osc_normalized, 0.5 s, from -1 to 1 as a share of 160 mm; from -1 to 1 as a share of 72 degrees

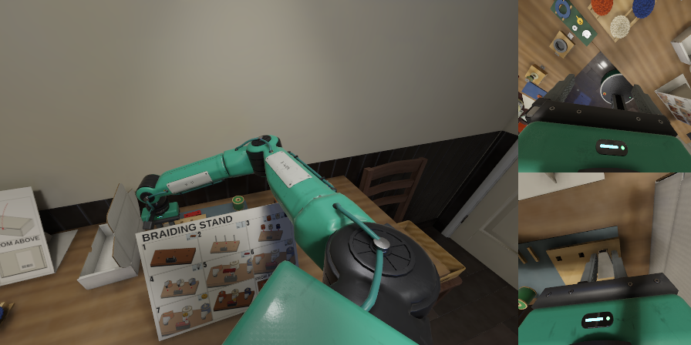R 667 -258 68, 0 0 -100, 59 81 0, 26. L 624 337 376, 0 0 -100, 0 -100 0, 110. Base. Head -53 35. Camera 110 -70 681, 49 -66 -58, -80 -60 0

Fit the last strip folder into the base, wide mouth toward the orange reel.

[-0.002, -0.004, 0.116, 0.000, 0.000, 0.000, 1.00, 0.000, 0.000, 0.000, 0.000, 0.000, 0.000, -1.00, 0.000, 0.000, 0.000, 0.000, 0.000]
